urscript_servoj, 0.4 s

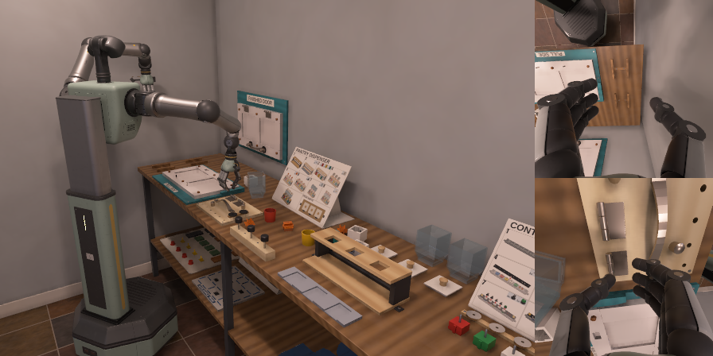R joints 85 101 -109 112 -70 -5 -48, 273 -538 906, -6 5 -100, -84 53 7, 24, tips 0 -21 145, 23 21 146, 0 20 146, -23 20 146. L joints 140 18 -133 82 -76 50 12, 577 190 1272, -1 0 -100, 63 77 -1, 76, tips 0 48 145, 23 -46 147, 0 -46 146, -23 -46 147. Torso joints 821. Base. Camera -1442 -1523 1619, 86 39 -32, 41 -91 0
servoj([1.4862, 1.7646, -1.9046, 1.9541, -1.2224, -0.0820, -0.8429]) # right
rq_move(207) # right
set_thumb([0.000, -0.021, 0.145]) # right
set_index([0.023, 0.021, 0.146]) # right
set_middle([0.000, 0.020, 0.146]) # right
set_ring([-0.023, 0.020, 0.146]) # right
servoj([2.4372, 0.3176, -2.3245, 1.4268, -1.3265, 0.8659, 0.2070]) # left
rq_move(101) # left
set_thumb([0.000, 0.048, 0.145]) # left
set_index([0.023, -0.046, 0.147]) # left
set_middle([0.000, -0.046, 0.146]) # left
set_ring([-0.023, -0.046, 0.147]) # left
set_torso([0.821])
set_base([0.000, 0.000, 0.0000])

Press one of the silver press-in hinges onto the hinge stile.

servoj([1.4681, 1.7216, -1.9204, 1.8841, -1.1844, -0.0663, -0.8870]) # right
rq_move(203) # right
set_thumb([0.000, -0.023, 0.145]) # right
set_middle([0.000, 0.021, 0.146]) # right
set_ring([-0.023, 0.021, 0.146]) # right
rq_move(100) # left
set_thumb([0.000, 0.048, 0.144]) # left
set_base([0.000, 0.000, 0.0002])
